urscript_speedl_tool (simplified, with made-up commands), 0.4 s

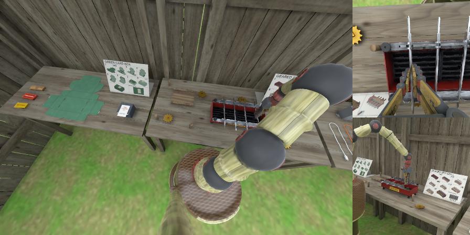R 613 776 434, 0 100 0, -99 0 16, 7. Base. Camera 918, 0 88 47, 100 0 0

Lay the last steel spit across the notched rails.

speedl(in_tool([0.001, -0.003, 0.023, 0.00, 0.00, 0.00]), a=5)
rq_move(255)
set_base([0.000, 0.000, 0.000])
